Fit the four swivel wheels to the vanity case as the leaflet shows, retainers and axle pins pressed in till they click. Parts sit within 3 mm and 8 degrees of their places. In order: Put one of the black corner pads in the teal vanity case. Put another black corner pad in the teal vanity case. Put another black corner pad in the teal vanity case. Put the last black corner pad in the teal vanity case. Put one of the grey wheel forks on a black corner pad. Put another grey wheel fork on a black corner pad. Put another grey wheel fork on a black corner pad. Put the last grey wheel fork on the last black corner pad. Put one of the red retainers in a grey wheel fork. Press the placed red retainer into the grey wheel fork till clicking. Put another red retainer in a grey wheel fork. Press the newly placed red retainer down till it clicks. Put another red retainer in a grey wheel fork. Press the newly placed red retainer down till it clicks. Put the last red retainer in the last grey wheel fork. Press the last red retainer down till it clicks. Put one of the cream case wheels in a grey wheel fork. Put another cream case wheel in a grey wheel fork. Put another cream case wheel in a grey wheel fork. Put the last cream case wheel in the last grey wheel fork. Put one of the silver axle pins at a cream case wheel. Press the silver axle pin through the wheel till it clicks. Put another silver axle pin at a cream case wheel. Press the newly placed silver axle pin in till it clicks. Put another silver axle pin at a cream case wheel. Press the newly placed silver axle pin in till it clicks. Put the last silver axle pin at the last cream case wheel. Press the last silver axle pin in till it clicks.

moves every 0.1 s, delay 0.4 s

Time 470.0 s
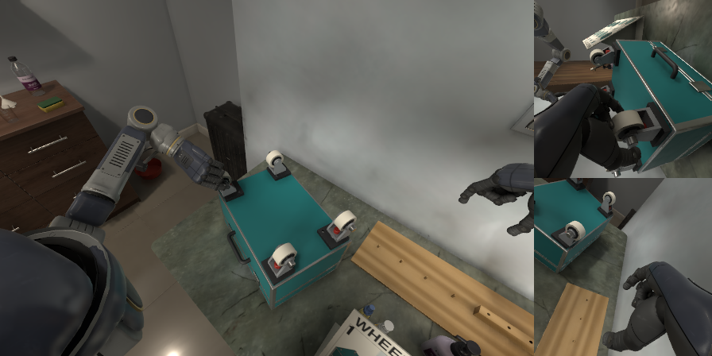C547 R608596312500600500441500581048t515504624i515590625m506544574r490540566l479539559e627583226 L468624360562571534452500587036t516488625i515418626m506456574r490460566l479461560e409603297

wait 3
L499499498
L496494496
L491487494e493493498
L485478492e489489498
L480471492e484482497
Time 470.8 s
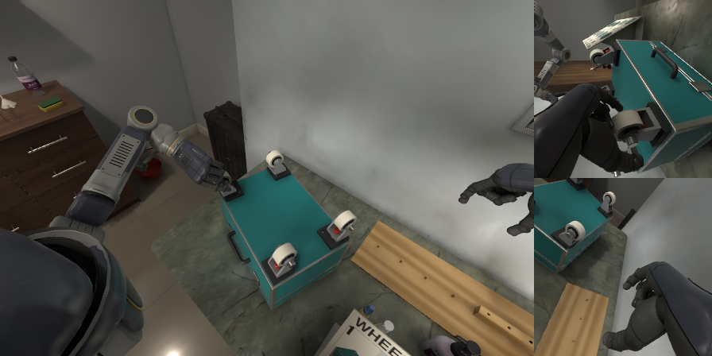C547 R608596312500600500441500581048t515504624i515590625m506544574r490540566l479539559e627583226 L468624360562571534452500587048t516496625i515410626m506456574r490460566l479461560e409603297

L476464498e482471502
L474461505e482461507
L476463509e488464510
L479467509e494471510
L485475507e496476508
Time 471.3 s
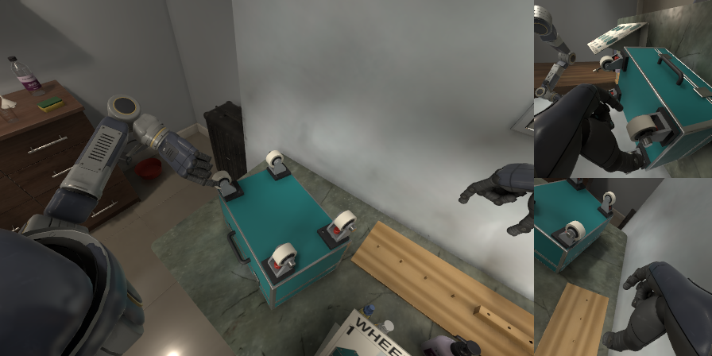C547 R608596312500600500441500581048t515504624i515590625m506544574r490540566l479539559e627583226 L461614357562571534452500588048t516496625i515410626m506456574r490460566l479461560e404599295

L490483505e496478505
L495491502
hold
hold
hold
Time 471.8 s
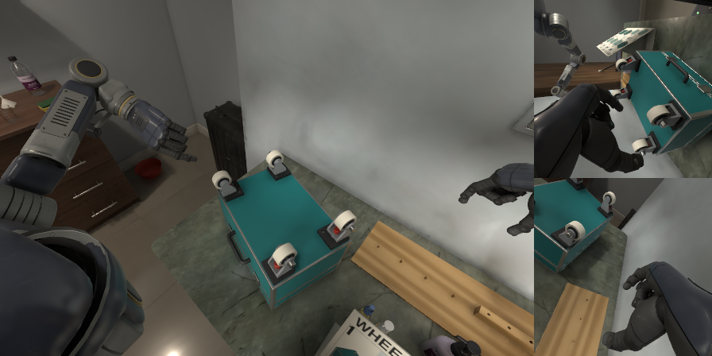C547 R608596312500600500441500581048t515504624i515590625m506544574r490540566l479539559e627583226 L450597361562571534452500588048t516496625i515410626m506456574r490460566l479461560e398581298

hold
hold
L500499498
hold
hold
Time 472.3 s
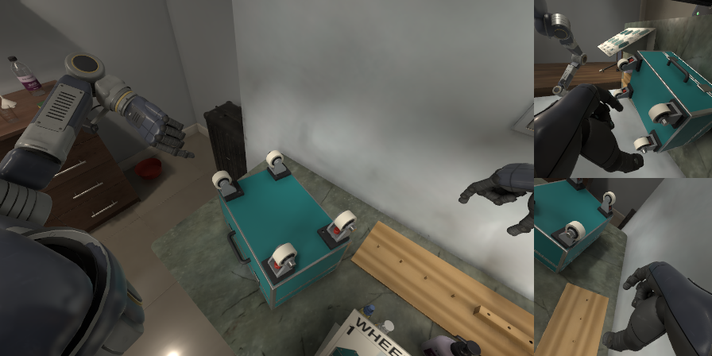C547 R608596312500600500441500581048t515504624i515590625m506544574r490540566l479539559e627583226 L449596362562571534452500588048t516496625i515410626m506456574r490460566l479461560e397579299

hold
hold
hold
hold
hold
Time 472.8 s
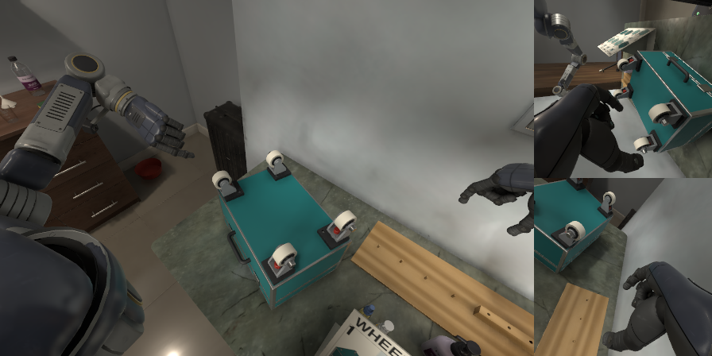C547 R608596312500600500441500581048t515504624i515590625m506544574r490540566l479539559e627583226 L449595362562571534452500588048t516496625i515410626m506456574r490460566l479461560e397579299

done
